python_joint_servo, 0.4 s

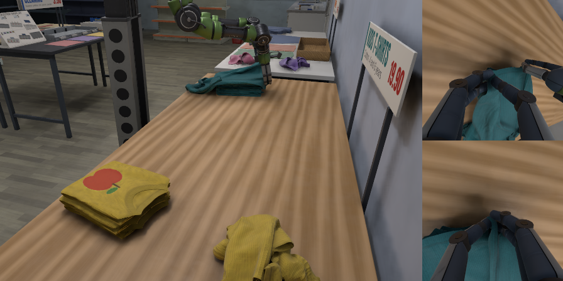R joints -15 17 67 32 -66 92, 596 -51 70, 22 -12 -97, -2 -99 11, 0, tips 0 -5 146, 12 4 147, -12 6 148. L joints 7 11 75 68 -86 71, 573 111 129, 24 -44 -86, -6 -90 44, 0, tips 0 4 145, 12 -7 147, -12 -10 145. Torso joints 777. Base. Camera 412 -1583 504, -5 89 -45, 100 6 0
right.servo_j([-0.264, 0.289, 1.174, 0.558, -1.157, 1.610])
right.gripper.move(0.000)
right.move_thumb(0.000, -0.005, 0.146)
right.move_index(0.012, 0.004, 0.147)
right.move_middle(-0.012, 0.006, 0.148)
left.servo_j([0.118, 0.183, 1.308, 1.186, -1.506, 1.245])
left.gripper.move(0.000)
left.move_thumb(0.000, 0.004, 0.145)
left.move_index(0.012, -0.007, 0.147)
left.move_middle(-0.012, -0.010, 0.145)
torso.move(0.777)
base.move(0.000, 0.000, 0.000)

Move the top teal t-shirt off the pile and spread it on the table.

right.servo_j([-0.095, 0.167, 1.428, 0.862, -1.304, 1.450])
right.move_thumb(0.000, 0.029, 0.122)
right.move_index(0.012, -0.024, 0.131)
right.move_middle(-0.012, -0.024, 0.130)
left.servo_j([0.155, 0.141, 1.407, 1.207, -1.532, 1.236])
left.move_thumb(0.000, -0.027, 0.123)
left.move_index(0.012, 0.021, 0.131)
left.move_middle(-0.012, 0.013, 0.133)
